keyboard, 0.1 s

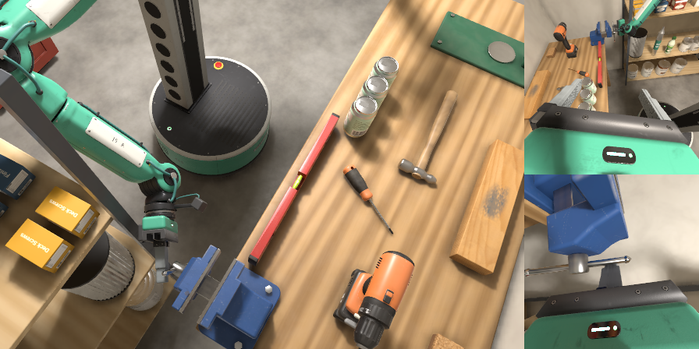R -165 849 135, 10 15 -98, -9 -98 -16, 0. L 272 570 813, -42 53 -74, -75 26 61, 110. Camera 937, 5 91 40, 100 -5 0

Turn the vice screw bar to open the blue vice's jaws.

R> d9 f7 w16 L> s1
